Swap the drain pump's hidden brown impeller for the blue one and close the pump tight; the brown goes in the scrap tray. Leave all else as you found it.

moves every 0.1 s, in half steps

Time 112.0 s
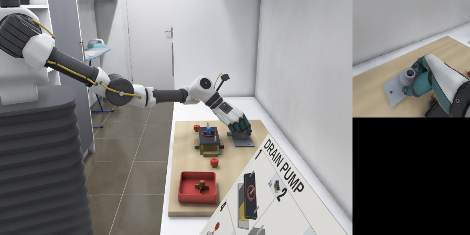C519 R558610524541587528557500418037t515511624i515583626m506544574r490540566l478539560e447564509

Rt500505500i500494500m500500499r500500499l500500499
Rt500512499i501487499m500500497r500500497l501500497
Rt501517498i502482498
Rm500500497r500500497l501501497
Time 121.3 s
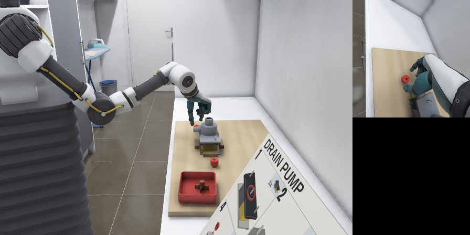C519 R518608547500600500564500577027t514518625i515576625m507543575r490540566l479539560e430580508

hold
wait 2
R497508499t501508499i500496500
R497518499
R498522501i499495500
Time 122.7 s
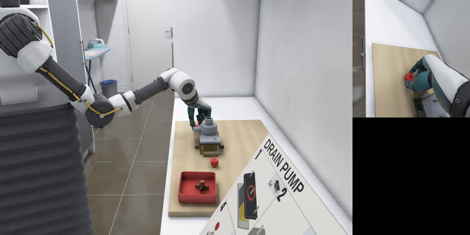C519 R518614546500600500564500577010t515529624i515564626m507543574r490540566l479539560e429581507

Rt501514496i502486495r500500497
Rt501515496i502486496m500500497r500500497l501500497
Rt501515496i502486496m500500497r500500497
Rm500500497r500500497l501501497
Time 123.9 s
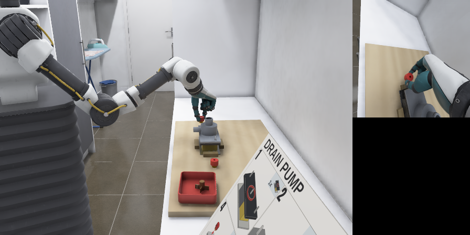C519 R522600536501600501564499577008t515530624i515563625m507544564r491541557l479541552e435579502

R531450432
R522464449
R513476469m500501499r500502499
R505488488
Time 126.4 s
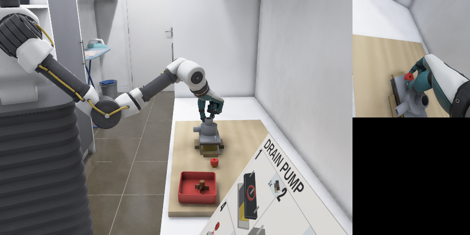C519 R527600526500600500575500566009t515530624i515563625m507545562r490543556l478542551e437579494

R497498499500592500500
R497500499497600499500
R498500501497602499500
R496498501497602499500
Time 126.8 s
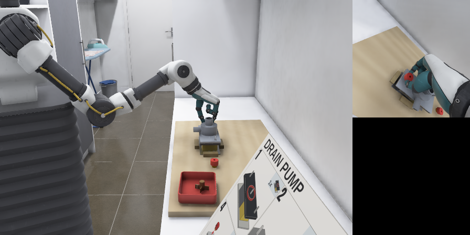C519 R527600526500600500600500506009t516530624i516563625m507545562r490543556l478542551e430580506

R496498499499598498500
R498498501499564498500
R498498501
R497498499498506501500
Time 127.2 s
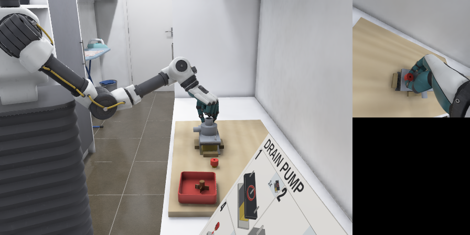C519 R527600526501600500592499461009t515530624i516563625m507545562r490543556l478542551e430577514

hold
hold
R498498501500502500500t500508498i501493498
R498498501500498500500t499500500i500500501
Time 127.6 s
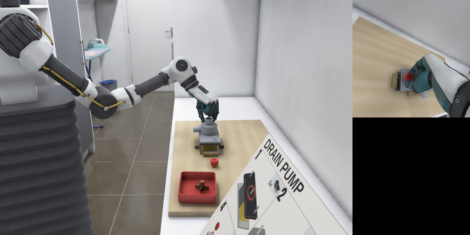C519 R527600526500600500592499460010t515529624i516563625m507545562r490543556l478542551e431576514

R497498499501462502500t500498500i500502500
R497500499501420502500t500497500i500504500
R497498499500396500500t500497500
R498494501501400497500
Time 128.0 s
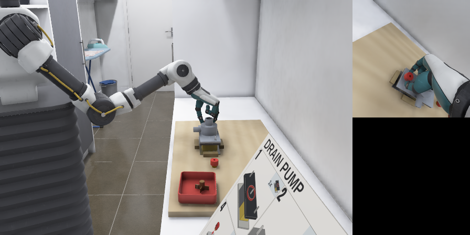C519 R527601526499600499599501512015t515526624i515567626m507545562r490543556l478542551e430580507

R499492496501434497500m500499505r500499502l500500502
R502492493502472499500i500501500m500499506r500498506l500499503
R511494507m499500506r500499504
R514494525m499500506r500497504l501498505
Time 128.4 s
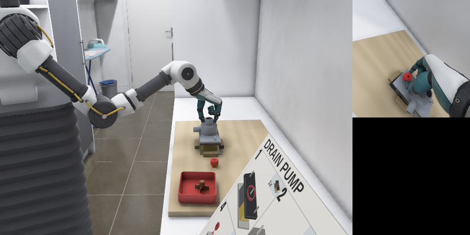C519 R529600526500600500595500532017t515524624i516568626m506544569r490541560l478541554e433580501

R492496536m500499505r500498504l500499503
R465496534l500500503
R459496502t503505500m500500502l500500502
R468496464r500501501
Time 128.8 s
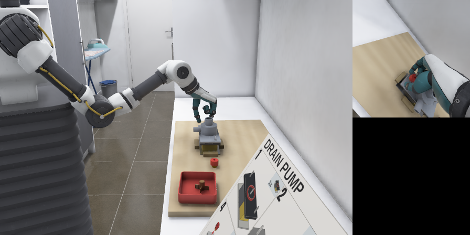C519 R523600529500600500595500532016t515525624i516569626m506544573r490539564l478540558e430581505

R504496446t500501500r500501501
R534498456498500501500i499497499r500501501
R542500493i499493499r500500501l501499501
R526496538
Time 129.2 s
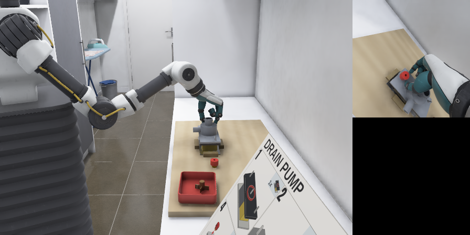C519 R529601524500600500595500532015t515526624i515568625m506544574r490540566l479539559e434581499

R491496557i500499500
R460494546t503502500
R452496509t508505500
R466496465
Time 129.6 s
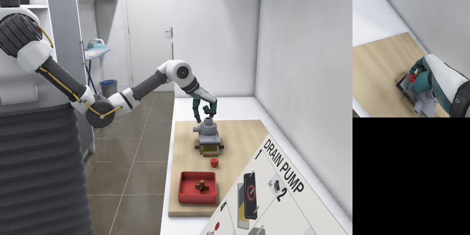C519 R523600529500600500595500532016t516525625i515568626m506544574r490540566l479539560e430581505

R504498446t501501500
R536498455t499500500
R544500493
R528496537
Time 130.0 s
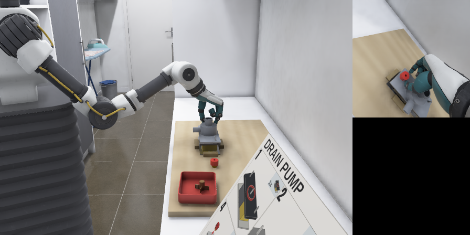C519 R530601524500600500595500532015t515525625i515568626m506544574r490540566l479539560e434580499

R488494556
R458494547
R450496509t507505500
R468498464
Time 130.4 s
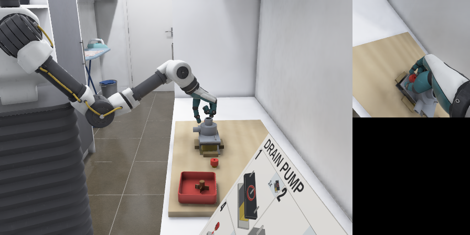C519 R523600529500600500595500532016t515525625i515568626m506544574r490540566l479539560e430581505

R506498446
R536498453
R542498493i499494499
R526496538t499500500
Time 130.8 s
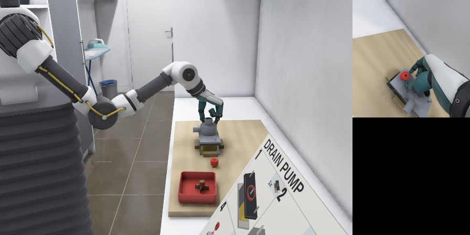C519 R530601524500600500595500532015t515525625i515568625m506544574r490540566l479539560e434580499

R488496556
R458494547t503502499i499500500
R452496509t508505499i500501500
R468496464i500501500
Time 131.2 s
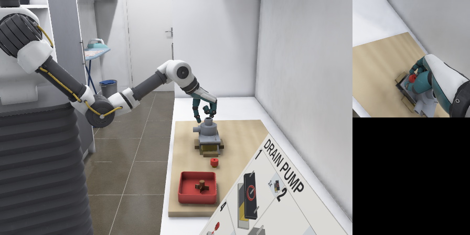C519 R523600529500600500595500532016t516525624i515569625m506544574r490540566l479539560e430581505

R505498444t500501500i500499500
R536498453
R541498496
R525496540t500499500
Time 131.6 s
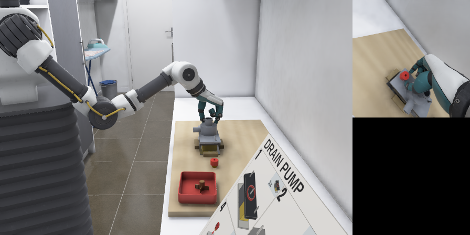C519 R529601524500600500595500532015t515526624i515568626m506544574r490540566l479539560e434580499

R489496558
R458496547
R452496509t507506500i500500499
R468496466i500501500
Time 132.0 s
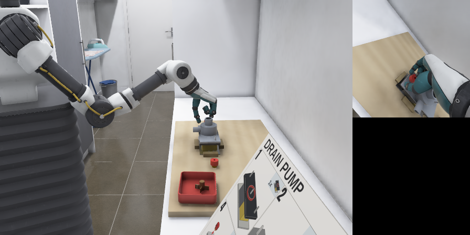C519 R523601529500600500595500532015t516525624i515568625m506544574r490540566l479539560e430581505

R503496457t500501500i500501500
R528498470
R527500485i499495499
Ri500496500
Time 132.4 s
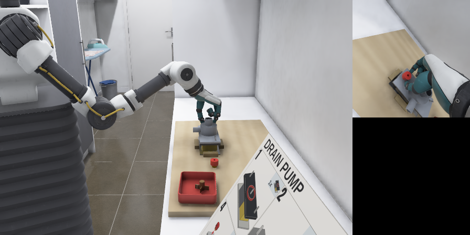C519 R527601524500600500595500532016t515526624i515569625m506544574r490540566l479539560e433581500

Ri500499500
hold
hold
R498496501
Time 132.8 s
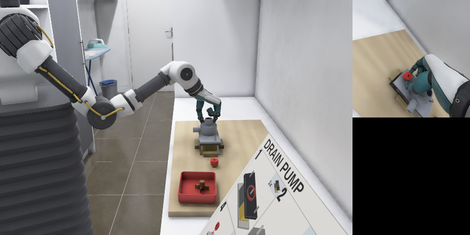C519 R527601524500600500595500532015t515526624i515568625m506544574r490540566l479539560e432581500

R501496502
R508496512
R512496526
R490496537
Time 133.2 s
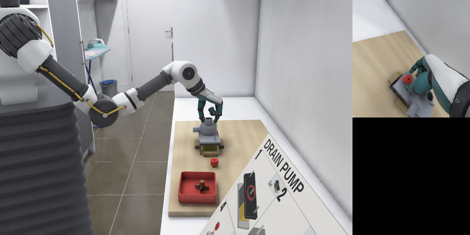C519 R529601527500600499595500532021t512520625i515568625m506544574r490540566l479539560e434579502

R465496536
R456496506t504507500
R470498463t502503500
R504498446t501500500
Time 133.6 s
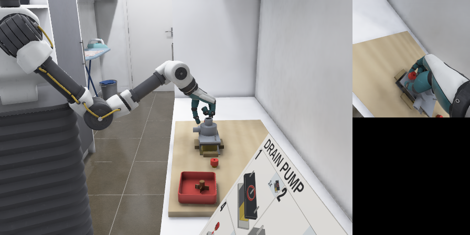C519 R523600527501600500595499533017t515526624i516574626m506544574r490540566l479539560e429583503

R534498456t500499500
R540498494i499493499
R526496538
R491496557i500499500
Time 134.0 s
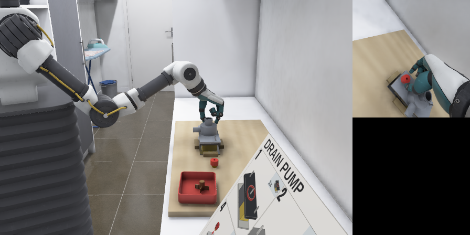C519 R530601526499600499595501532020t510521625i515568625m506544574r490540566l479539560e434579501

R458496547
R450496509t506506500
R468498464
R506498446t501501500
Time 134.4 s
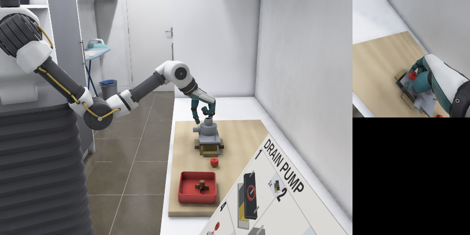C519 R523600527500600500595499533017t515526625i516573626m506544574r490540566l479539560e429583503

R536498455
R541498491t500499500i499493499
R526496536
R488496556i500499500
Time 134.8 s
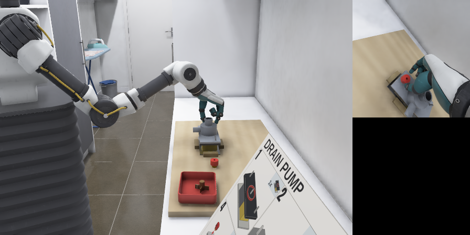C519 R530601526499600499595501532019t511521625i515568625m506544574r490540566l479539560e434579501

R458496547
R452496509t506506500
R468496464
R506496446t500501500
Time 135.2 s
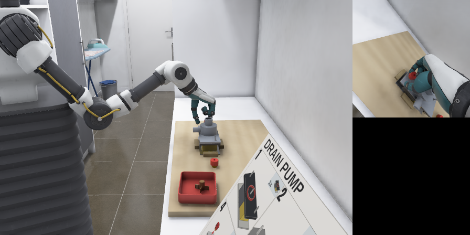C519 R522600527500600500595499533017t515526625i516573626m506544574r490540566l479539560e429583503

R536498455
R543500491i499493499
R528496535
R490494555i500499500
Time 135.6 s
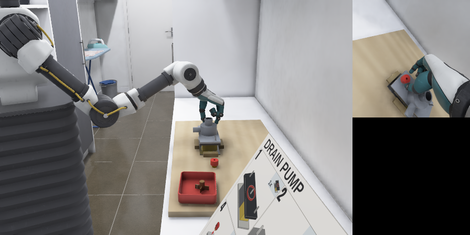C519 R530601526499600499595501532019t510522625i515568626m506544574r490540566l479539560e434579501

R458494547
R450496509t507505500
R466498465t503503499
R505498444
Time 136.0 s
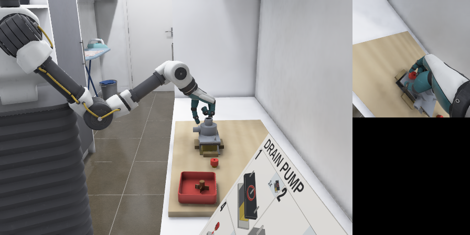C519 R522600527500600500595499533017t516526624i516573626m506544574r490540566l479539560e429583503

R538498453t499500500
R541500491t499499500
R526496538i499497499
R488496556i500499500
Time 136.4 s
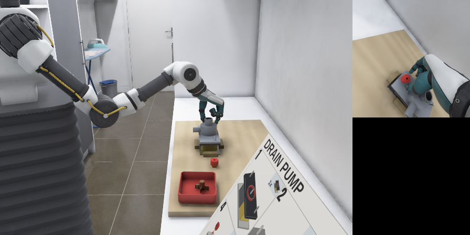C519 R530601526499600499595501532019t510522624i515568625m506544574r490540566l479539560e434579501

R458494547
R452494509t506505500
R468496464
R505498444t501501500
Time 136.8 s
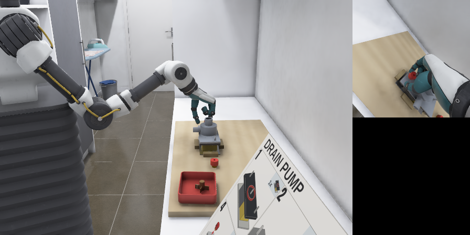C519 R523600527500600500595499533018t515526624i516573627m506544574r490540566l479539560e429583503

R536500453i499498499
R541500491i499493498
R526496538
R488494556i500499500
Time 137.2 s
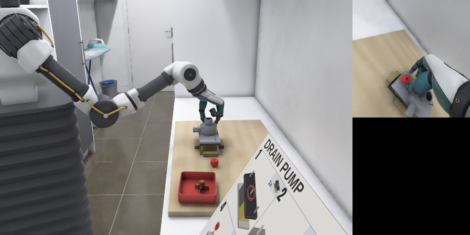C519 R530601526499600499595501532019t510522624i515567625m506544574r490540566l479539560e434579501

R458494547i500501501
R452496507t506505500
R466498466
R503498457t500501500
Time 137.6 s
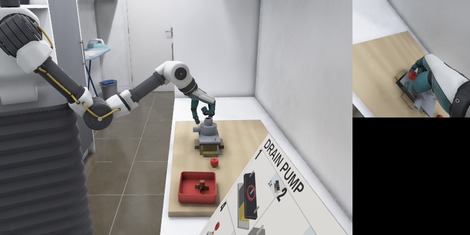C519 R522601527500600500595500533017t516526624i516573627m506544574r490540566l479539560e429583503

R529498472i499497499
R526498483t499499500i498494499
R510496497i499495499
R499496503i500499500
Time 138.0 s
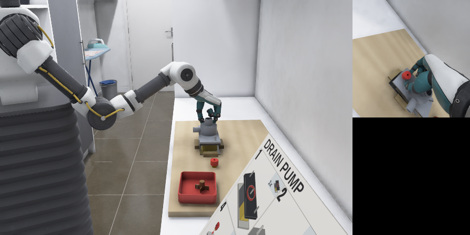C519 R527601524500600500595500532015t515525624i515568625m506544574r490540566l479539560e432581500

hold
hold
hold
R509496514
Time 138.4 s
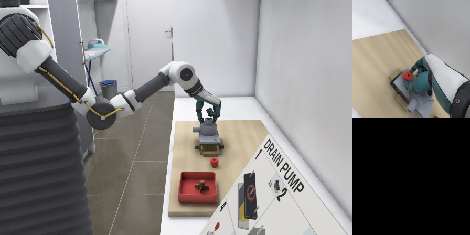C519 R527601524500600500595500532016t515525624i515568626m506544574r490540566l479539560e432581500

R515496527
R492496536
R465496534t502504500
R458496505t504506500
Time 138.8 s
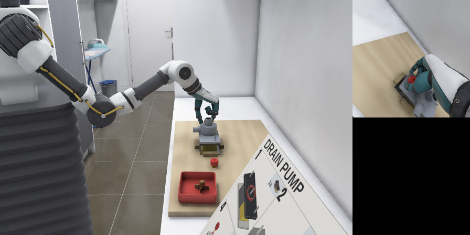C519 R525601530500600500595500532016t514524625i515568626m506544574r490540566l479539560e431580505

R470496465
R504498446t501501500
R534498456
R540500494i499493499
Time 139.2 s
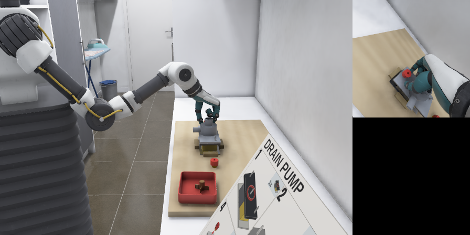C519 R527601522500600500595500532015t516526625i515570626m506544574r490540566l479539560e432582498

R526496538t500499500
R488496556
R460494546
R452496507t505505499
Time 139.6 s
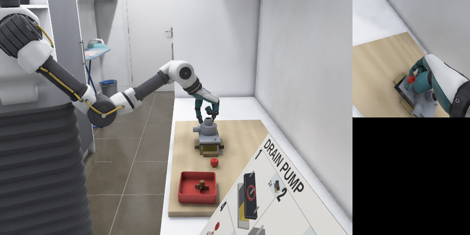C519 R525601530500600500595500532017t515524625i515568626m506544574r490540566l479539560e431580505

R467496462
R505498444t500501500
R538498453
R543500491
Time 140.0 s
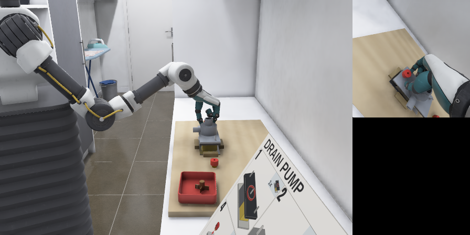C519 R527601522500600500595500532016t515526625i515569626m506544574r490540566l479539560e432582498

R526496538
R488496556
R458494547
R452494509t506504500
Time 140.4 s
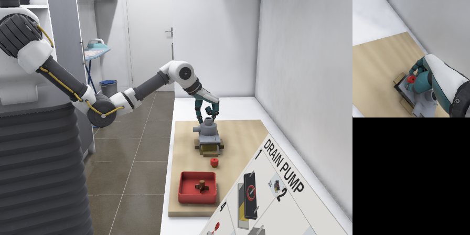C519 R525601530500600500595500532016t514524625i515568626m506544574r490540566l479539560e431580505

R468496464
R505498444
R536500453i500497499
R541500491i500492499
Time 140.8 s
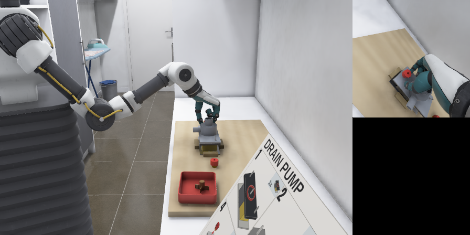C519 R527601522500600500595500532016t516526625i515569625m506544574r490540566l479539560e432582498

R526496538t499500499
R491494557i500499500
R458494547i500501500
R452496507t506505500
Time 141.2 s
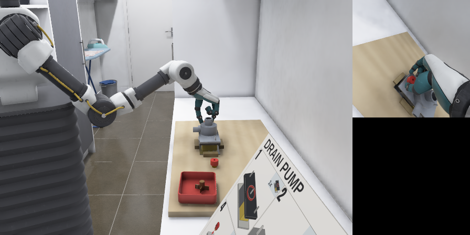C519 R525601530500600500595500532016t514524624i515568625m506544574r490540566l479539560e431580505

R468498464
R506498446t501501500
R536498453
R541498491t500499500i499493499
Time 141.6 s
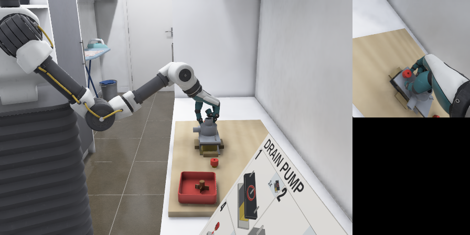C519 R527601522500600500595500532016t515526624i516570626m506544574r490540566l479539560e432582499

R526496536i499496499
R488496556i500499500
R458496547
R452496509t506506500
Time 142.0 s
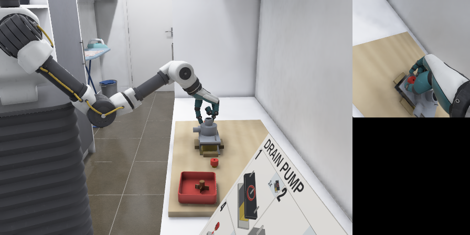C519 R525601530500600500595500532017t515524624i516568626m506544574r490540566l479539560e431580505

R468496464t502503500
R506498446t500501500
R538498455i499498499
R543498491i499493499
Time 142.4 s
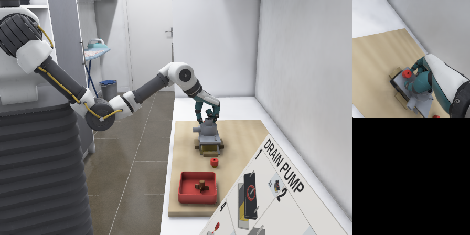C519 R527601522500600500595500532016t515526624i515570625m506544574r490540566l479539560e432582499

R526496536i499496499
R488496556i500499500
R458496547
R452496509t507505500
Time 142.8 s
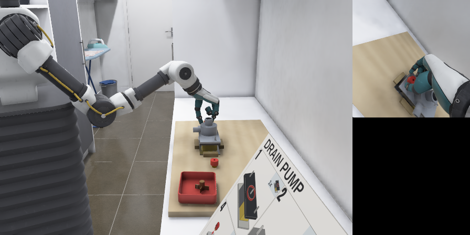C519 R525601530500600500595500532016t514524624i515568625m506544574r490540566l479539560e431580505

R468496466t503503500
R501498458t500501500
R529498472t499500500
R528498483
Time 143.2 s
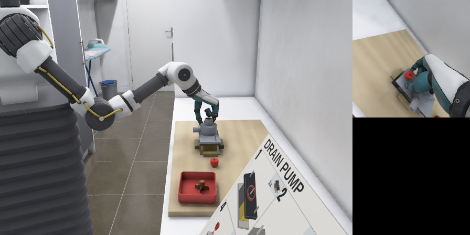C519 R526601524500600500595500532016t515526624i516570626m506544574r490540566l479539560e431582500

Ri499495499
Rt500499500i499499500
hold
hold
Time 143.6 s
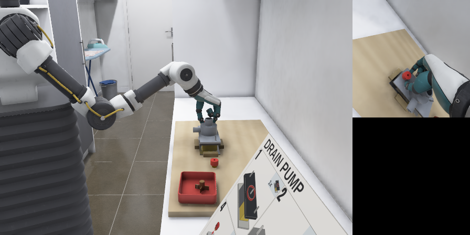C519 R527601524500600500595500532016t515525624i515568626m506544574r490540566l479539560e432581500

hold
R509498514
R515498527
R493496538
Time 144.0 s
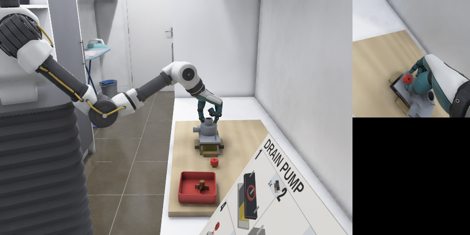C519 R529601527500600499595501532020t512521625i515568626m506544574r490540566l479539560e433580502

R465496536
R456496506t504506500
R467496468
R498496467t500501500
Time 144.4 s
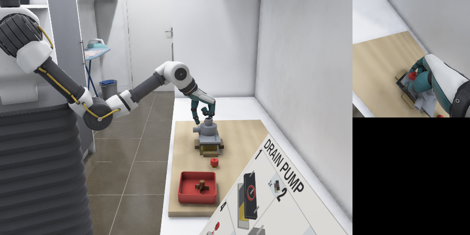C519 R522601527500600500595500533017t515526625i516573626m506544574r490540566l479539560e428583503

R523498487500496500500
R525498494498468501500i499494499
R512498498500438500500
R500496500500420500500i500499500
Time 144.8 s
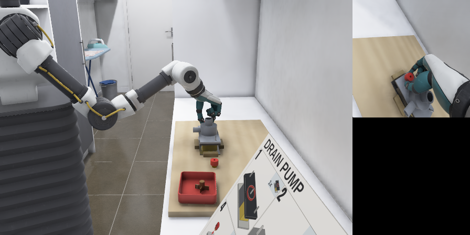C519 R526602526500600500582500558015t515526625i515568625m506544574r490540566l479539560e434581497

R497496503500420500500
R497492503502448499500
R497494503502478499500
hold
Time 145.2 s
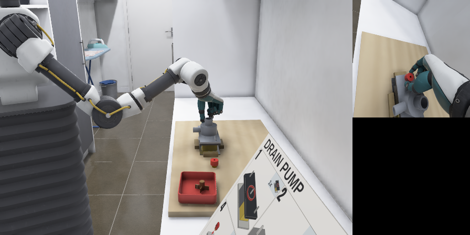C519 R526601526500600500561500580015t515526625i515568626m506544574r490540566l479539560e440578492

hold
hold
R497498499500502500500t500506500i500494500
R497498499500504500500
